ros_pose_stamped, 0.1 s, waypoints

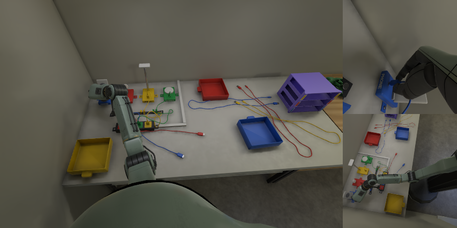R 840 163 59, 63 -5 -78, 33 92 21, 0, tips 19 43 149, 22 72 151, 8 54 76, -13 51 68. Base. Head -17 51. Camera 102 -22 720, 60 -18 -78, -29 -96 0
pose: {position: {x: 0.8400, y: 0.1633, z: 0.0588}, orientation: {x: 0.195, y: 0.922, z: 0.045, w: 0.330}}
gripper: {position: 0.0002}
thumb: {thumb_x: 0.0187, thumb_y: 0.0434, thumb_z: 0.1490}
index: {index_x: 0.0216, index_y: 0.0717, index_z: 0.1509}
middle: {middle_x: 0.0080, middle_y: 0.0537, middle_z: 0.0765}
ring: {ring_x: -0.0135, ring_y: 0.0514, ring_z: 0.0683}
base: {forward: 0.0000, left: 0.0000, turn_left: 0.000}
head: {pan: -0.298, tilt: 0.899}

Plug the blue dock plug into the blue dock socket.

pose: {position: {x: 0.8406, y: 0.1652, z: 0.0588}, orientation: {x: 0.199, y: 0.915, z: 0.019, w: 0.352}}
gripper: {position: 0.0000}
thumb: {thumb_x: 0.0208, thumb_y: 0.0509, thumb_z: 0.1467}
index: {index_x: 0.0227, index_y: 0.0630, index_z: 0.1485}
middle: {middle_x: 0.0078, middle_y: 0.0534, middle_z: 0.0761}
ring: {ring_x: -0.0134, ring_y: 0.0509, ring_z: 0.0674}
base: {forward: -0.0002, left: 0.0000, turn_left: 0.000}
head: {pan: -0.295, tilt: 0.898}
